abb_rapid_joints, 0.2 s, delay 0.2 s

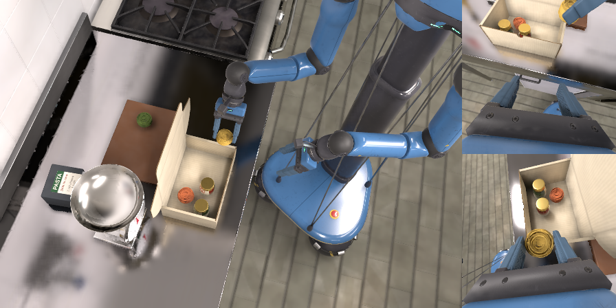R joints 21 -7 120 27 -89 134, 470 -254 1042, 49 30 -82, 52 -86 0, 55. L joints -38 -14 119 7 -64 163, 389 -62 1020, 45 -50 -74, -80 -60 -8, 76. Torso joints 835. Base. Camera 1022 232 2469, -33 -27 -90, -71 70 5
T_ROB_R: MoveAbsJ [20.7,-7.0,120.0,27.1,-89.5,133.7], vmax, fine, tool0;
T_ROB_R: g_MoveTo 55.4;
T_ROB_L: MoveAbsJ [-38.4,-13.6,118.8,7.5,-63.5,162.8], vmax, fine, tool0;
T_ROB_L: g_MoveTo 76.0;
Set_torso [834.9];
Set_base [0.0,0.0,0.0];

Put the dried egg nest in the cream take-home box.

T_ROB_R: MoveAbsJ [15.6,5.2,98.2,22.8,-81.2,134.3], vmax, fine, tool0;
T_ROB_R: g_MoveTo 54.0;
Set_base [0.1,0.0,0.0];
